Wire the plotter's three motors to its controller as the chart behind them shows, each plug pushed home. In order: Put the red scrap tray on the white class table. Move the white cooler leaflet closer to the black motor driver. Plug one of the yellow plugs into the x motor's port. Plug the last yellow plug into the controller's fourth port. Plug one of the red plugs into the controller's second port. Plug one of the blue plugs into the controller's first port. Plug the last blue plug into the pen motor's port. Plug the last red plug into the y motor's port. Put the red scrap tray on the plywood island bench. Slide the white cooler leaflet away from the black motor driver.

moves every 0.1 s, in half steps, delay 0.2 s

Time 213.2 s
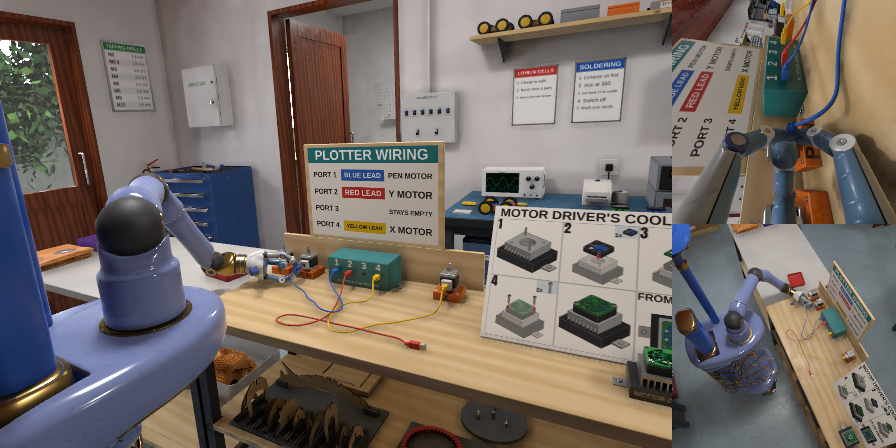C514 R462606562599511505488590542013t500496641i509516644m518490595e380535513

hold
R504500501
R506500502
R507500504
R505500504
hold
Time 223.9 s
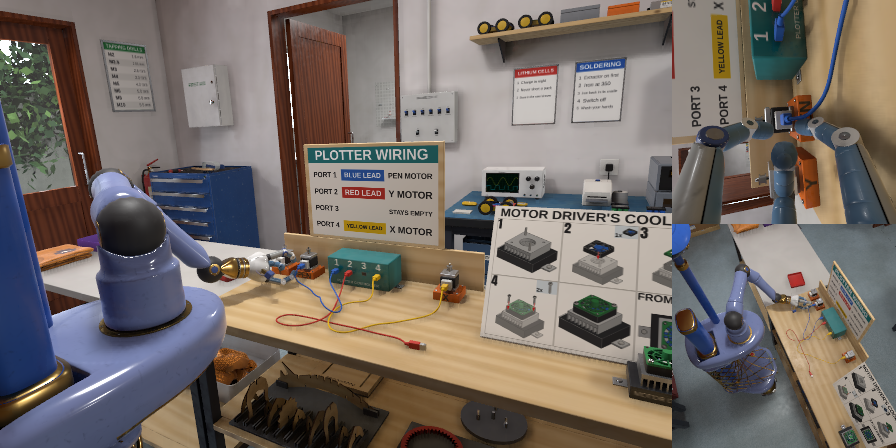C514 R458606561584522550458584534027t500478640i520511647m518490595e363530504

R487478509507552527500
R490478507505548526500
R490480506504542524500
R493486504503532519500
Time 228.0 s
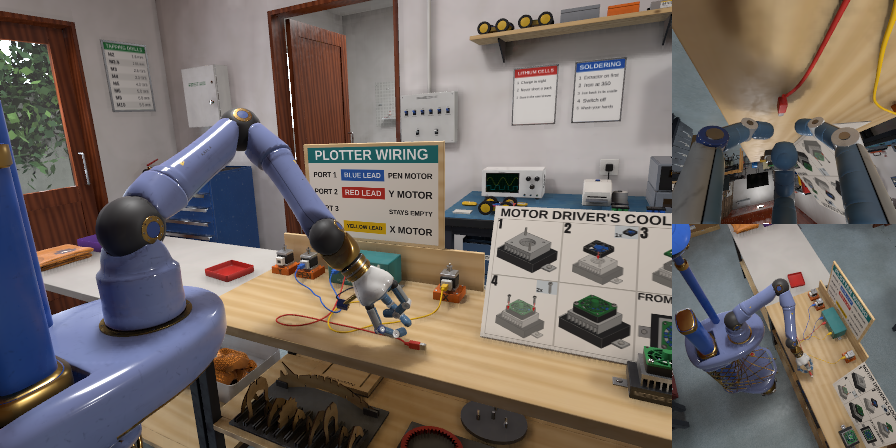C514 R530605455563577492564455563027t500478640i520511647m518490595e445500498

R508510500498502499500
R516522501
R523532500498502501500
R525536499498500501500
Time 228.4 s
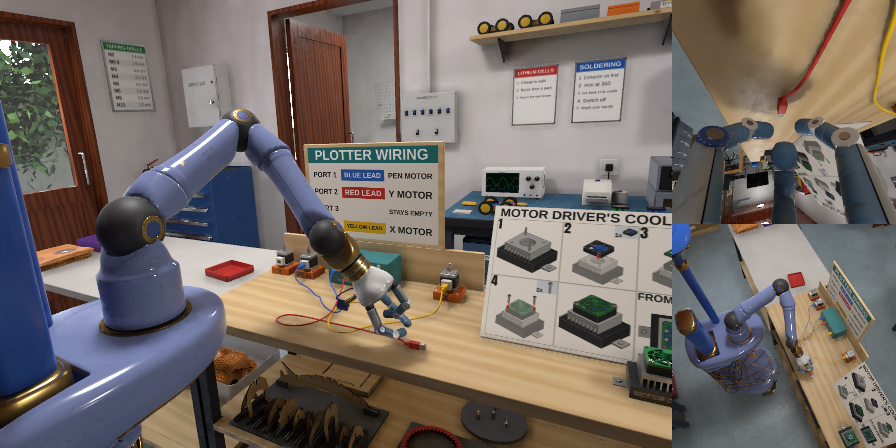C514 R531605455563577491564455563027t500478640i520511647m518490595e445501498

R518530497498500501500
R509520496
R503508497
hold
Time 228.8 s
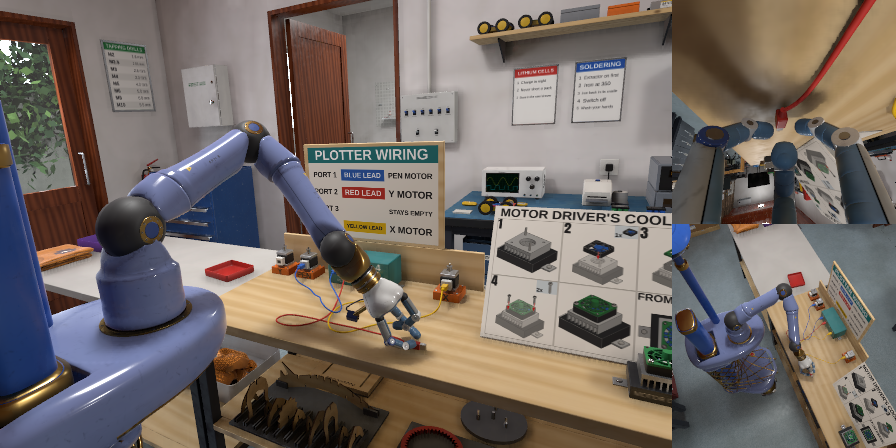C514 R535612455562578489565457563027t500478640i520511647m518490595e450508499

R500500500
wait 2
R499500504
R496502505
R496502505
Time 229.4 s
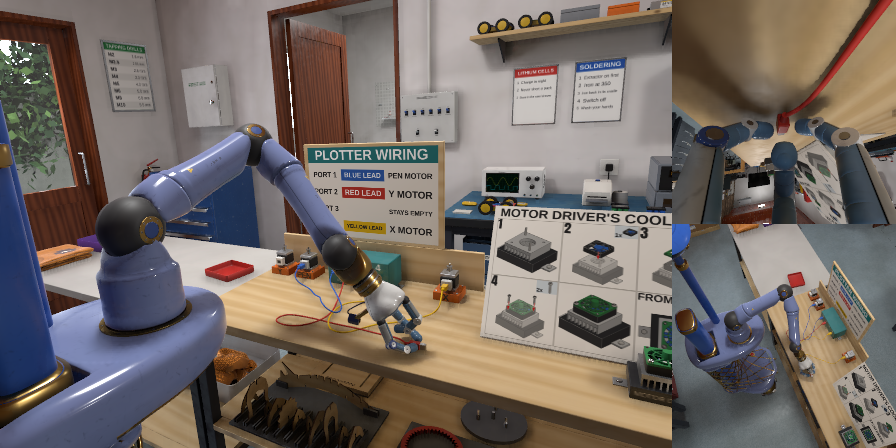C514 R536614455562578489565457563027t500478640i520511647m518490595e451509499

hold
hold
hold
Rt500514500i490495499
Ri484491492
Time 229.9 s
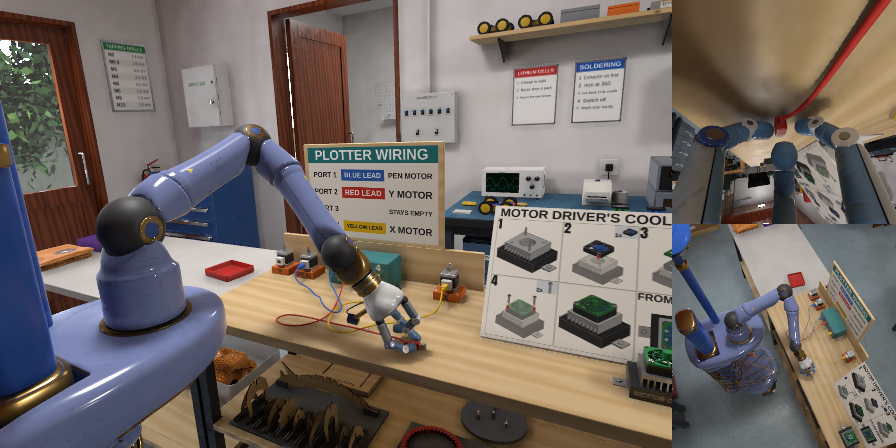C514 R535614456562578489565457563027t500478640i520511647m518490595e450509499

Rt500514499i484491491
Rt500511498i485491490
Rt500517493i487488490
Rt500522487i488486490
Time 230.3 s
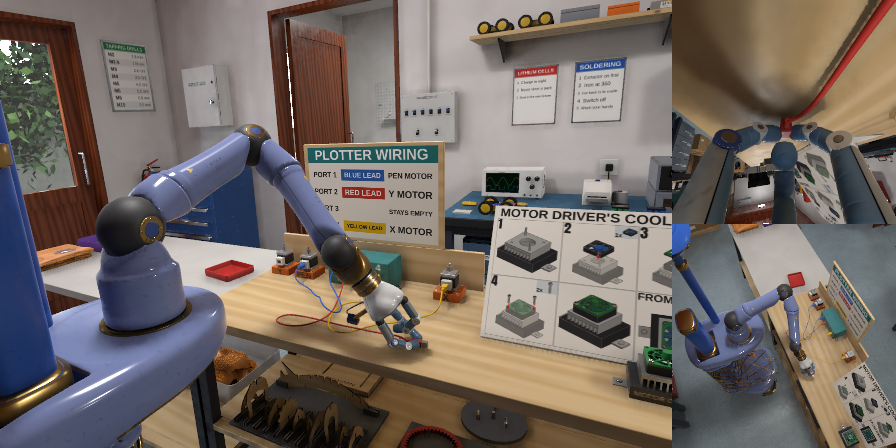C514 R535614456562578489565457563014t500490642i510510644m518490595e450509499

Rt500521487
Rt500518488
Rt500514490
hold
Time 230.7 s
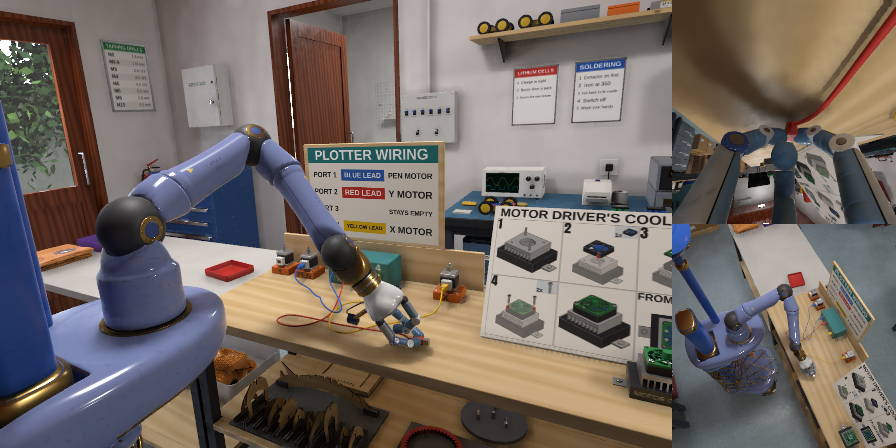C514 R535614456562578489565457563013t500496641i510516644m518490595e450509499

hold
hold
hold
hold
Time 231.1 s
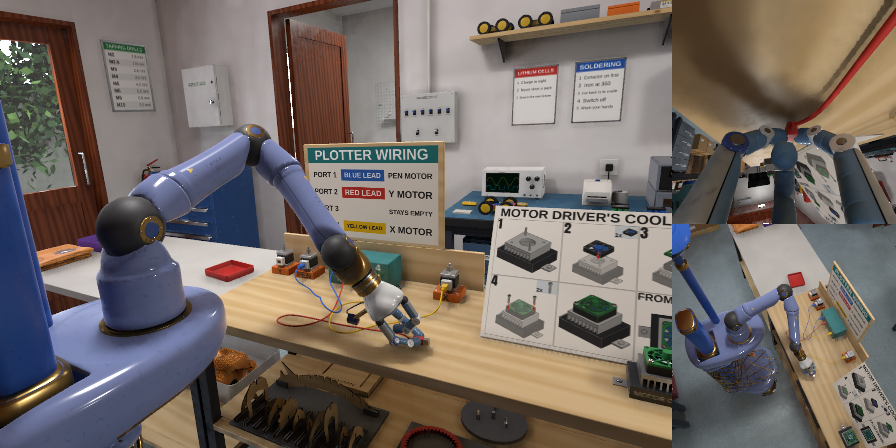C514 R535614456562578489565457563013t500496641i510516644m518490595e450509499

hold
hold
hold
hold
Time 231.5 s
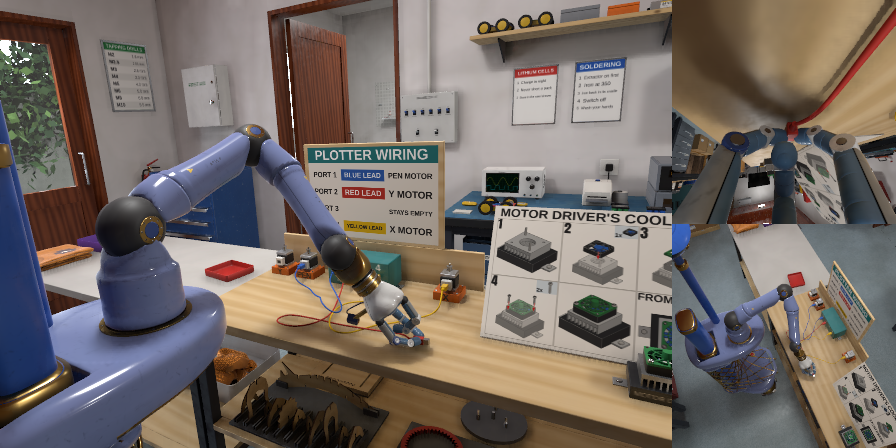C514 R535614456562578489565457563013t500496640i510516644m518490595e450509499

hold
hold
hold
hold
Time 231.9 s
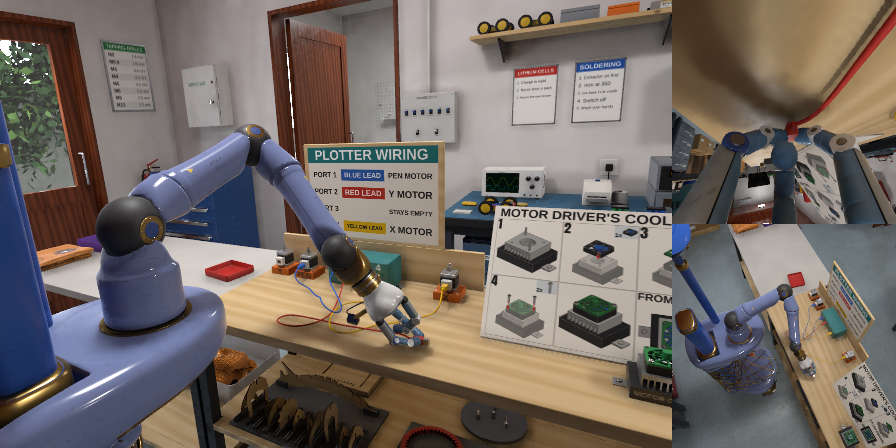C514 R535614456562578489565457563012t500497640i510516644m518490595e450509499

hold
hold
hold
R500490500
R498478501e489486501
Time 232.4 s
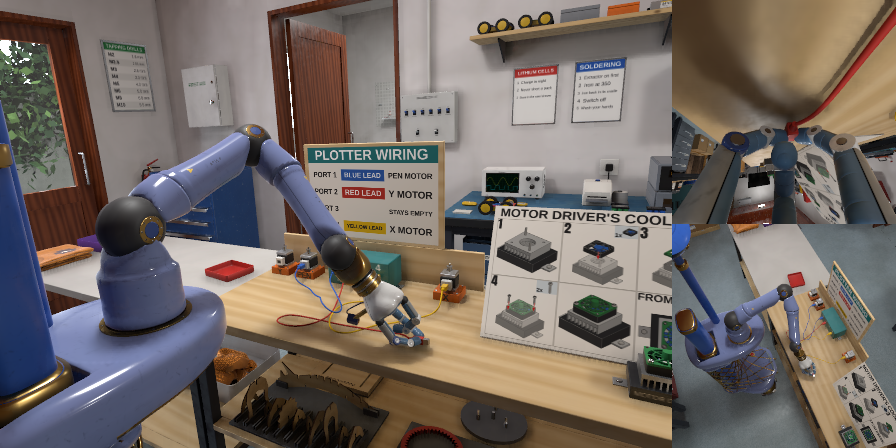C514 R535614456562578489565457563012t500497640i510516644m518490595e450509499

R486466513498494499500e474474503
R473460528496488501500e459464505
R455464548491478502500e440464514
R440472564489472503500e425472522
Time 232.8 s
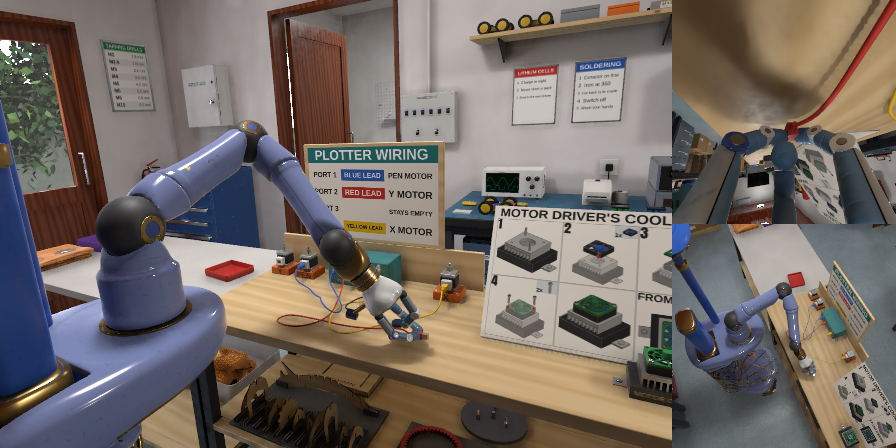C514 R534610457562578490564457564012t500497640i510516644m518490595e448506499

R431478576487466502500
R428480577487466502500
R428480577486466504500
R428480577484466504500
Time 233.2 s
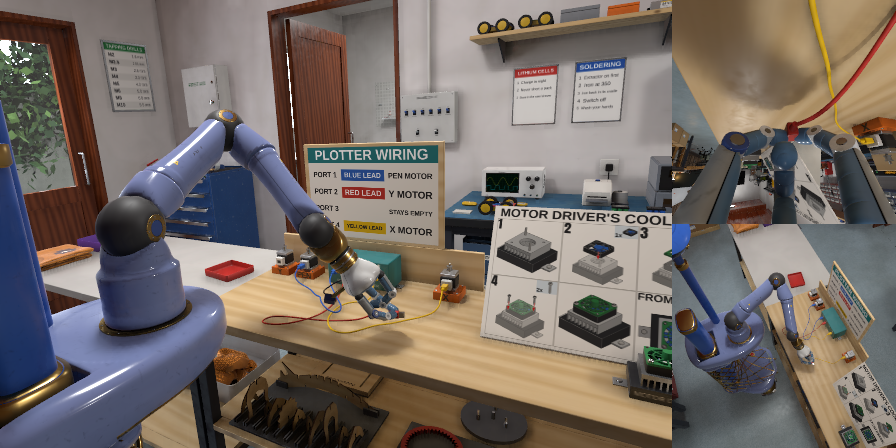C514 R522603469562578496550464579012t500497640i510516644m518490595e432500504

R428482579479466500500
R427486583474466497500
R425488583464466494500
R425490583457468490500
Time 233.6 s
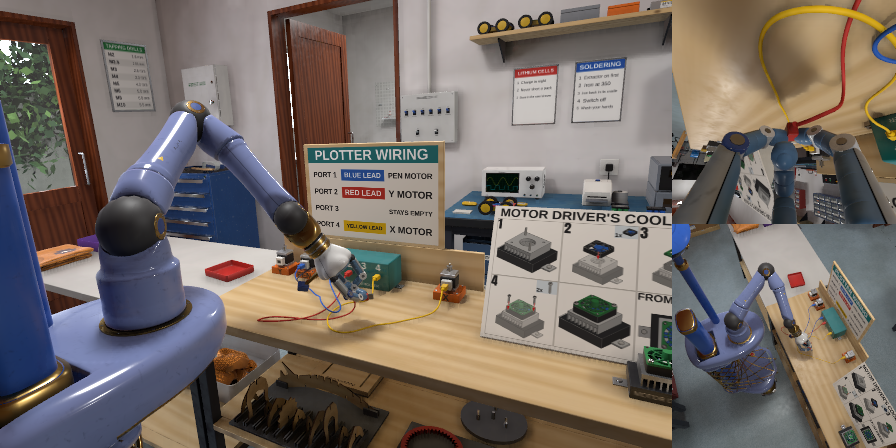C514 R505599488562579502526477594013t500497640i510516644m518490595e408493504

R424492584454468487500
R424492584452468486500e445488480
R425492583452468486500e468488482
R427492581452468484500e474498490
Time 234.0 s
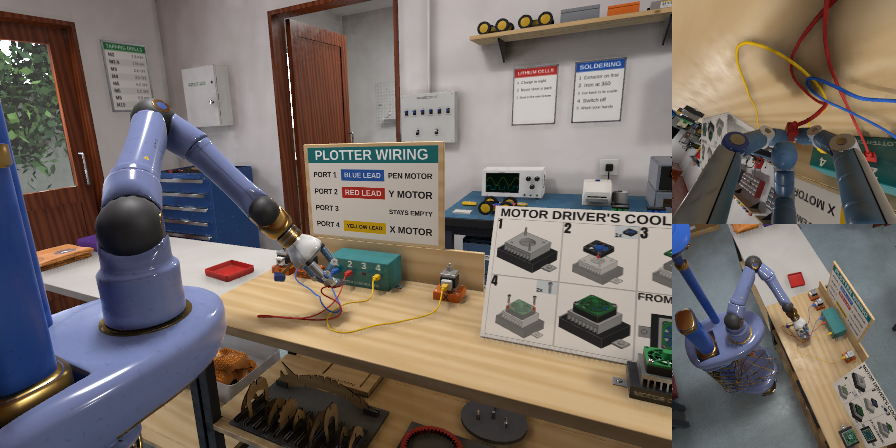C514 R491597503567574495504503600013t500497640i510516644m518490595e393492502

R425494581456468479500e464518502
R423496580459470476500e450534507
R422496578461470470500
R420496575462468466500
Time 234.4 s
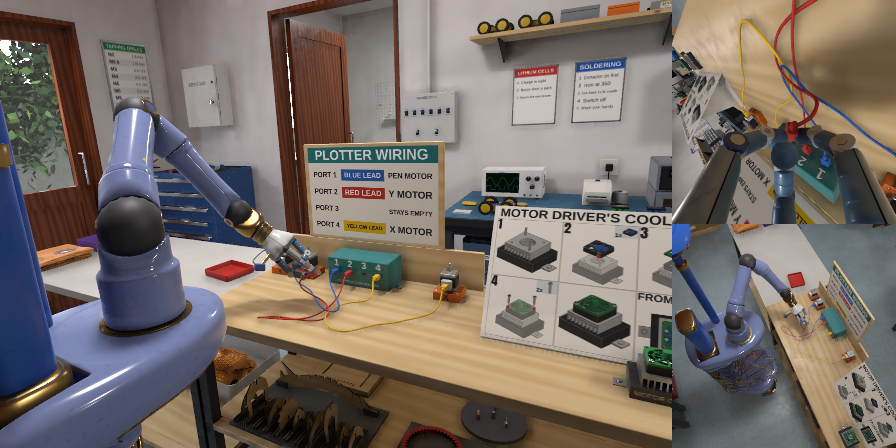C514 R475595520577563489483537591013t500497640i510516644m518490595e386491499

R422496576462468464500
R424498576462468464500
R427500575464468465500
R432502572468470466500
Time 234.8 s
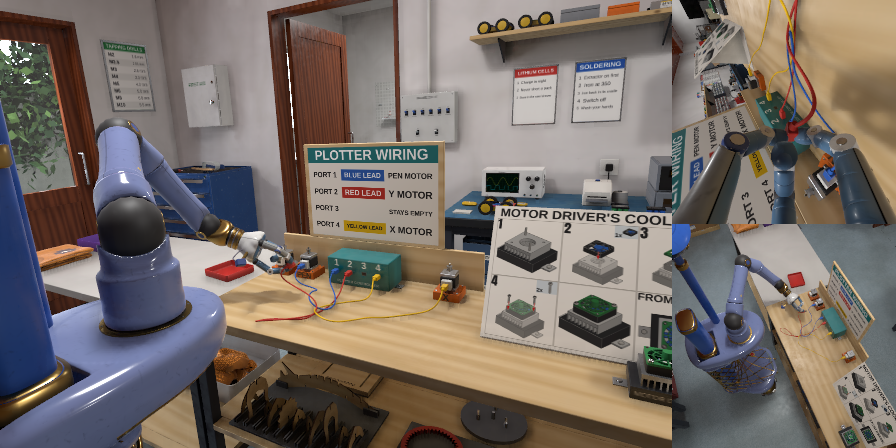C514 R459593536591541493475566571013t500497640i510516644m518490595e373503501

R448512566475476472500
R467520557481484480500
R486520542487492486500
R497516526
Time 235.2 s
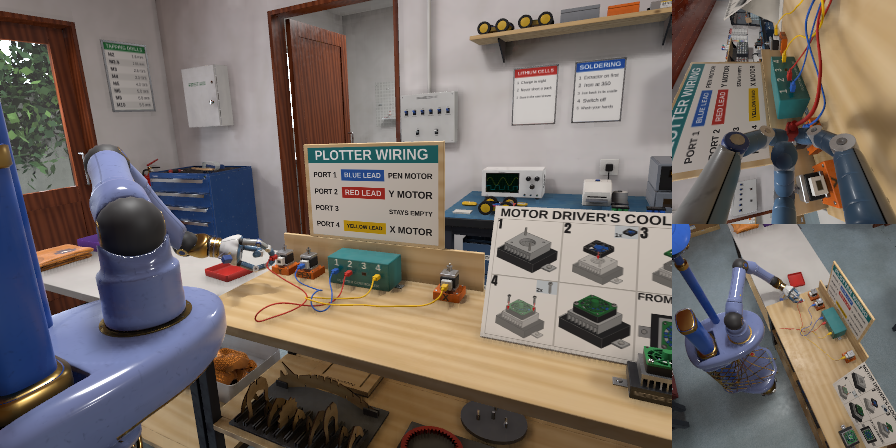C514 R444594554598517507481587546013t500497640i510516644m518490595e364521503

R503510511499498498500
hold
R500500500
hold
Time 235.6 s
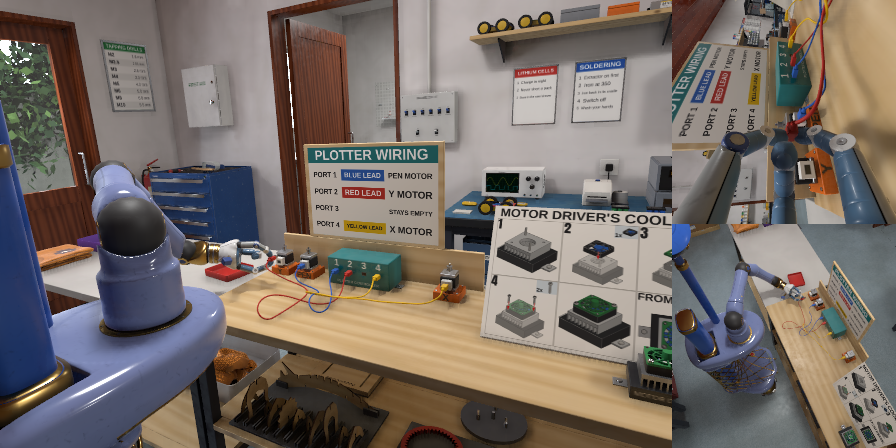C514 R443597559599513508485589542013t500497640i510516644m518490595e364526505

hold
hold
R498504508
R495510517
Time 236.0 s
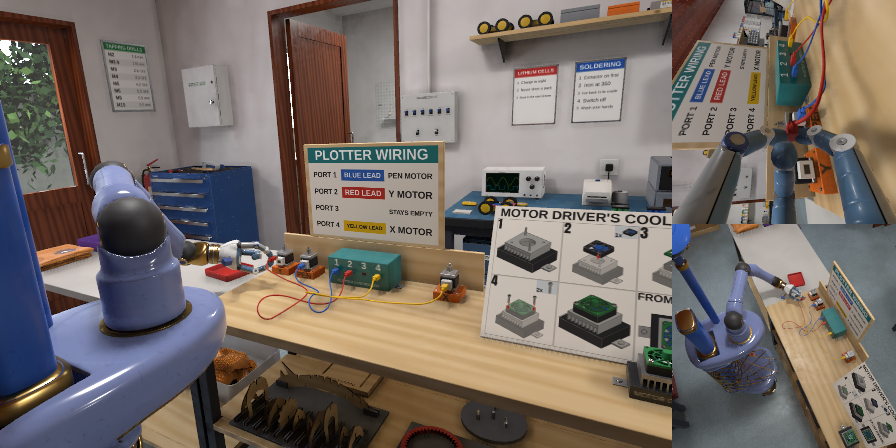C514 R443597559599513509484589542013t500497640i510516644m518490595e364526504

R493520531
R490526541
R490528543
R490528541
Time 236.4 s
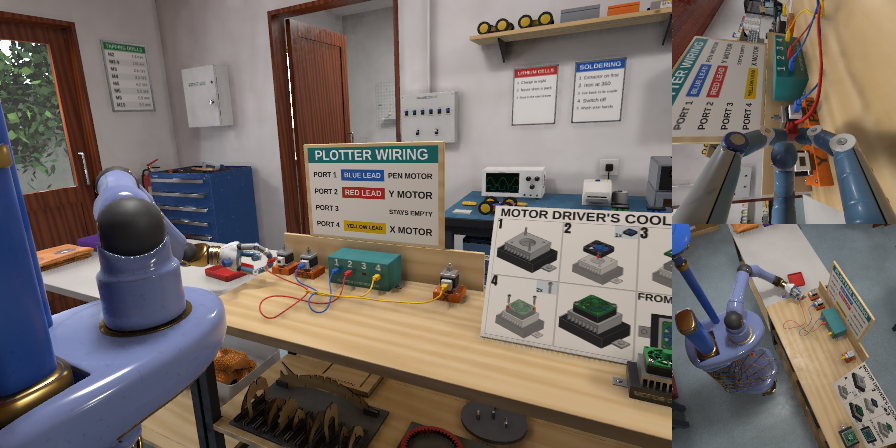C514 R442600563599513509484589542013t500497640i510516644m518490595e366529506

R496522534
R501518527
R503510518500498500500
R503504511
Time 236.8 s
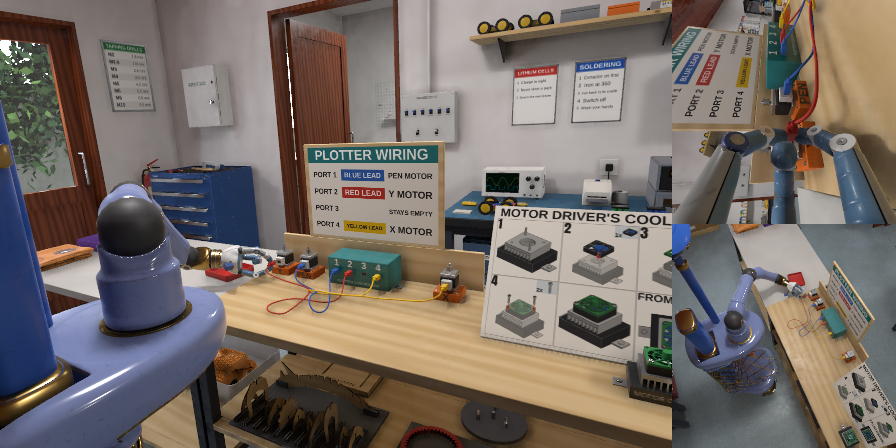C514 R441605572599513508485589542013t500497640i510516644m518490595e371540509

hold
hold
R500500500
hold
hold
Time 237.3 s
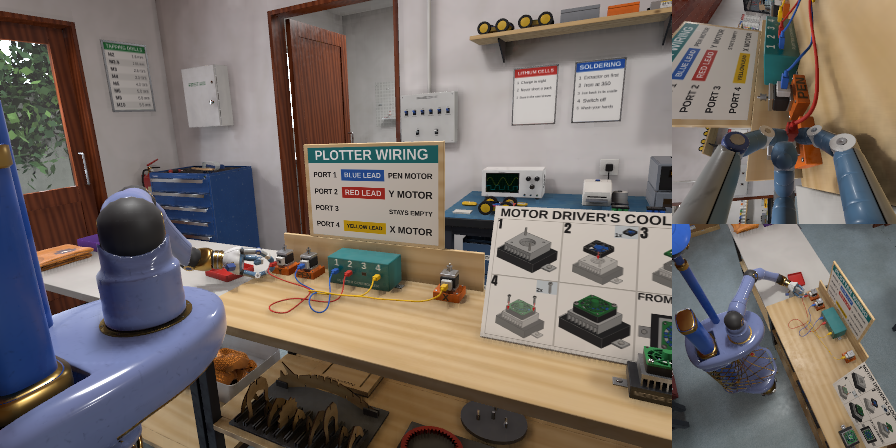C514 R441606574599513509484589542013t500497640i510516644m518490595e372542510

hold
R503498503500510500500
R505498504500518500500
R505500504
R502500501498504499500
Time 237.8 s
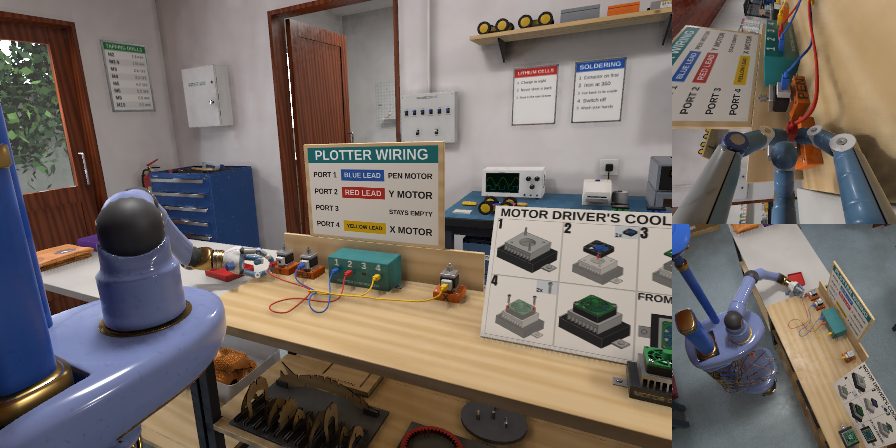C514 R442606574599513503487589543013t500497640i510516644m518490595e375544511

hold
R500500500500500500500
hold
R500500500
hold
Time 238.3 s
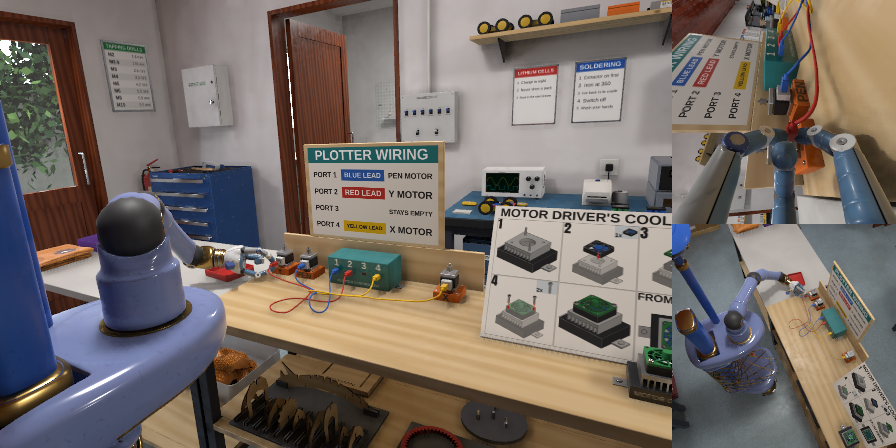C514 R442606574599513501488590543013t500497640i510516644m518490595e377546511

R504500501
R504500501
R504500501
hold
hold
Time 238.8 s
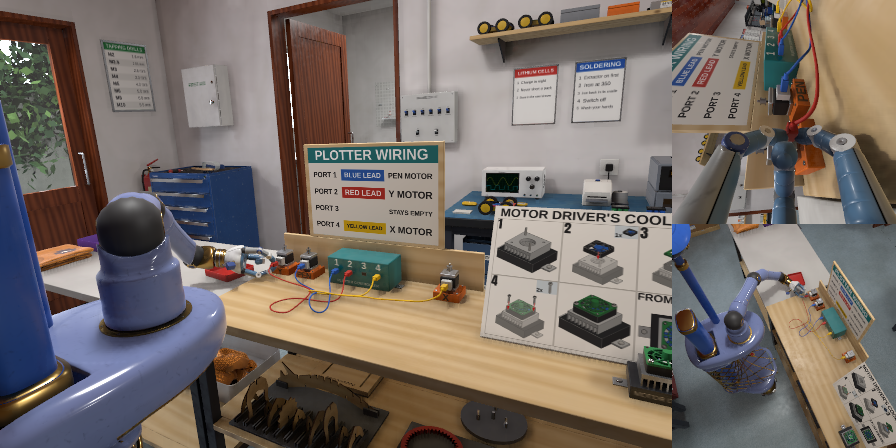C514 R442606574599513501488590543013t500497640i510516644m518490595e377546512

hold
R501500502
R503500505
R503500505
R505500505
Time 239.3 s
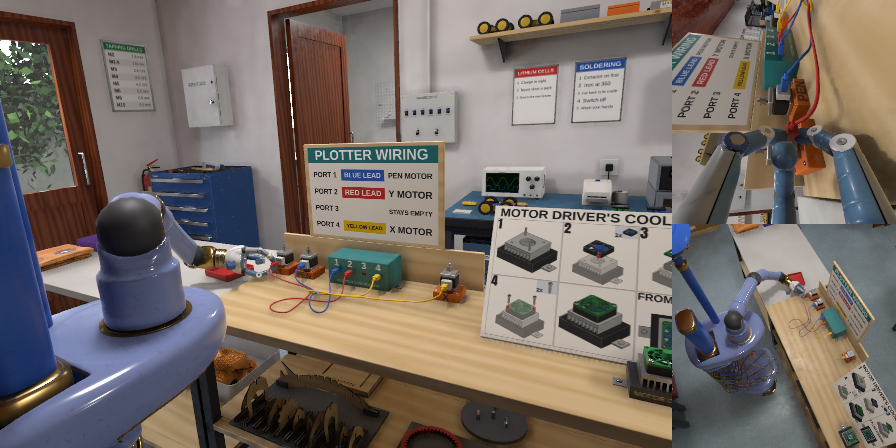C514 R442606575599513501488590543013t500496640i510516644m518490595e377546512

R506500508
R506500508
hold
hold
